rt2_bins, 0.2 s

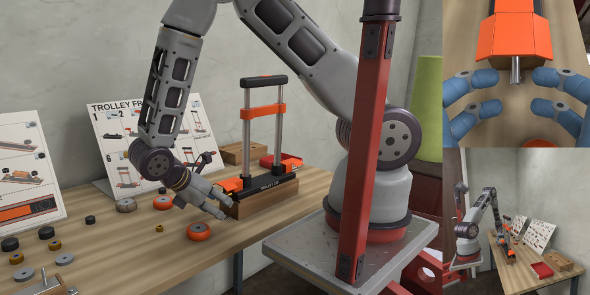R 607 155 39, 2 -73 -69, -100 -2 -1, 30, tips 18 -23 131, 18 23 130, -18 23 131, -18 -23 131. Base. Camera 14 660 426, 72 -63 -28, -66 -75 0

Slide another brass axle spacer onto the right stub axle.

0 128 142 130 131 126 124 194 128 128 128 128 128 128 128 128 128 128 128 128 128 128 128
